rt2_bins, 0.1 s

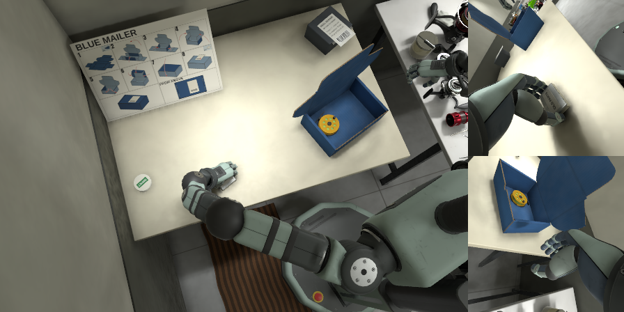R 381 -362 144, -1 0 -100, 77 64 -1, 33, tips 12 17 104, 18 62 105, 3 62 105, -11 63 102. L 466 311 12, 1 0 -100, -12 99 0, 55, tips 13 -6 105, 18 -73 106, 3 -73 105, -11 -72 102. Base. Camera 195 436 1291, 24 -14 -96, -53 -85 -1

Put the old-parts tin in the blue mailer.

0 128 128 128 128 128 128 151 128 128 128 128 128 128 128 128 128 128 128 128 128 128 128 128 128 128 129 128 128 128 128 128 128 128 128 128 128 128 128 128 128 128
